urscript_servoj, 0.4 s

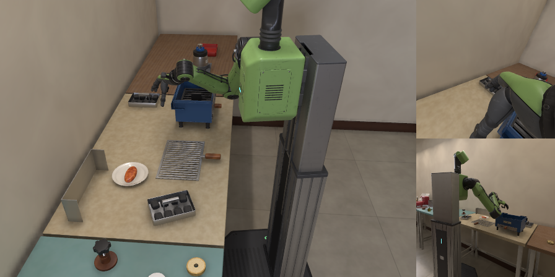R joints 1 41 138 -108 87, 436 -361 192, 38 -1 -92, 32 -94 14, 96, tips 15 -12 123, 24 106 124, 6 106 126, -10 40 66. Torso joints 759. Base. Camera 315 1055 945, -6 -82 -57, -100 7 -1
servoj([0.0161, 0.7100, 2.4025, -1.8900, 1.5259])
rq_move(0)
set_thumb([0.015, -0.012, 0.123])
set_index([0.024, 0.106, 0.124])
set_middle([0.006, 0.106, 0.126])
set_ring([-0.010, 0.040, 0.066])
set_torso([0.759])
set_base([0.000, 0.000, 0.0000])

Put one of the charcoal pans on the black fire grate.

servoj([0.0946, 0.7476, 2.1954, -1.8559, 1.5173])
rq_move(62)
set_thumb([0.015, 0.004, 0.124])
set_index([0.024, 0.088, 0.126])
set_middle([0.006, 0.091, 0.125])
set_ring([-0.009, 0.040, 0.067])
